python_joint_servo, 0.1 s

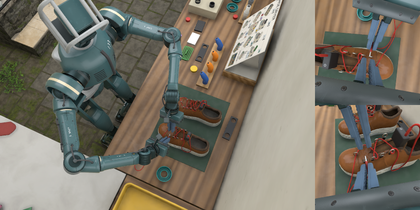R joints 80 54 -101 92 -48 36 -84, 518 -148 93, 21 75 -63, 97 -8 23, 5. L joints 91 8 -101 78 -90 54 -25, 519 -97 125, 19 -39 -90, -97 6 -23, 8. Torso joints 396. Base. Camera 676 -530 1392, -20 38 -90, 90 43 -2
right.servo_j([1.390, 0.941, -1.769, 1.600, -0.839, 0.626, -1.463])
right.gripper.move(0.005)
left.servo_j([1.580, 0.145, -1.757, 1.367, -1.573, 0.949, -0.440])
left.gripper.move(0.008)
torso.move(0.396)
base.move(0.000, 0.000, 0.000)

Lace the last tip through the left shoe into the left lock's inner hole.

right.servo_j([1.380, 0.945, -1.765, 1.597, -0.837, 0.628, -1.474])
right.gripper.move(0.000)
left.servo_j([1.630, 0.166, -1.858, 1.537, -1.865, 0.848, -0.244])
left.gripper.move(0.009)
